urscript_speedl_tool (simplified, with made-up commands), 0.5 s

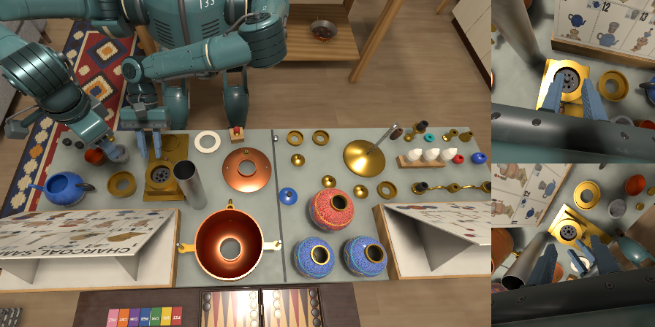R -291 490 278, 0 100 -1, -76 1 65, 49. L -237 616 327, 1 76 -65, -100 0 -1, 27. Base. Camera 770, 2 90 44, 100 -2 0

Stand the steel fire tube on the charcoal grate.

right: speedl(in_tool([-0.012, 0.256, 0.061, 0.00, 0.00, 0.88]), a=5)
right: rq_move(14)
left: speedl(in_tool([0.000, 0.000, 0.000, 0.00, 0.00, 0.00]), a=5)
left: rq_move(193)
set_base([0.000, 0.000, 0.000])
